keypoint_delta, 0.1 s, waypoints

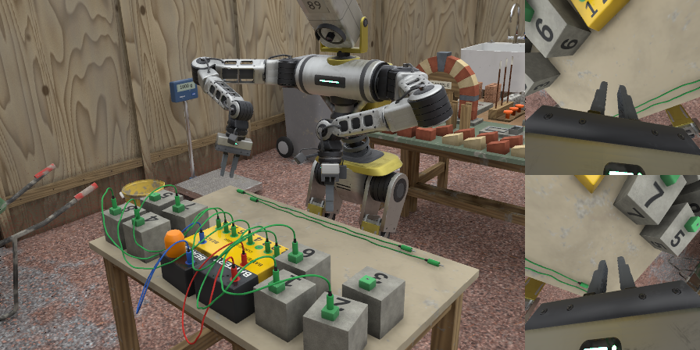R -145 560 1530, -28 96 -6, -95 -29 -14, 20. L 153 578 1270, -5 96 -27, 10 27 96, 20. Base. Camera 724, -2 35 94, 100 5 0

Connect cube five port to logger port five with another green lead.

R537524500487495553491497537 L546516476554494488538495491 B500500500
